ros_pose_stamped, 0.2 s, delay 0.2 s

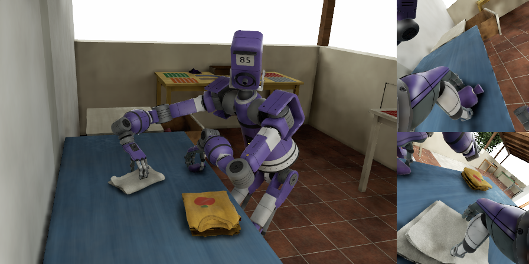R 548 -191 850, 0 -1 -100, -17 99 0, 74, tips 15 2 124, 21 91 125, 4 92 125, -13 92 122. L 246 -150 821, 0 0 -100, -2 100 0, 53, tips 15 -14 124, 21 -83 126, 4 -82 125, -12 -81 122. Base. Camera 1257 1117 1560, -59 -74 -32, -79 61 5
right_pose: {position: {x: 0.5476, y: -0.1914, z: 0.8500}, orientation: {x: 0.085, y: -0.996, z: 0.003, w: 0.001}}
right_gripper: {position: 0.0742}
right_thumb: {thumb_x: 0.0151, thumb_y: 0.0024, thumb_z: 0.1245}
right_index: {index_x: 0.0212, index_y: 0.0914, index_z: 0.1251}
right_middle: {middle_x: 0.0040, middle_y: 0.0916, middle_z: 0.1251}
right_ring: {ring_x: -0.0127, ring_y: 0.0920, ring_z: 0.1219}
left_pose: {position: {x: 0.2456, y: -0.1504, z: 0.8213}, orientation: {x: 0.008, y: -1.000, z: 0.000, w: 0.001}}
left_gripper: {position: 0.0532}
left_thumb: {thumb_x: 0.0154, thumb_y: -0.0140, thumb_z: 0.1243}
left_index: {index_x: 0.0208, index_y: -0.0828, index_z: 0.1257}
left_middle: {middle_x: 0.0037, middle_y: -0.0817, middle_z: 0.1255}
left_ring: {ring_x: -0.0121, ring_y: -0.0814, ring_z: 0.1217}
base: {forward: 0.0000, left: 0.0000, turn_left: 0.000}

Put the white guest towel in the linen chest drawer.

right_gripper: {position: 0.0738}
right_thumb: {thumb_x: 0.0147, thumb_y: 0.0027, thumb_z: 0.1239}
right_index: {index_x: 0.0212, index_y: 0.0915, index_z: 0.1251}
right_middle: {middle_x: 0.0040, middle_y: 0.0914, middle_z: 0.1251}
right_ring: {ring_x: -0.0127, ring_y: 0.0918, ring_z: 0.1219}
left_gripper: {position: 0.0328}
left_thumb: {thumb_x: 0.0154, thumb_y: -0.0236, thumb_z: 0.1233}
left_index: {index_x: 0.0208, index_y: -0.0764, index_z: 0.1252}
left_middle: {middle_x: 0.0038, middle_y: -0.0782, middle_z: 0.1246}
left_ring: {ring_x: -0.0121, ring_y: -0.0758, ring_z: 0.1217}
base: {forward: -0.0001, left: -0.0001, turn_left: 0.000}
